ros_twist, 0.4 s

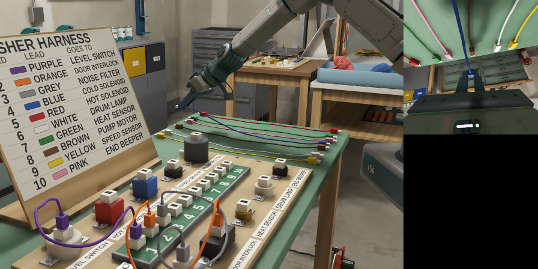R 602 -506 85, 60 -36 -71, 58 81 7, 13. Base. Camera 672 871 417, -9 -95 -30, -100 9 0

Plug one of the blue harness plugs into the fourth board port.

twist: {linear: {x: 0.028, y: 0.152, z: 0.168}, angular: {x: 0.60, y: 0.14, z: -0.28}}
gripper: {position: 0.000}
cmd_vel: {linear: {x: 0.000, y: 0.000}, angular: {z: 0.000}}
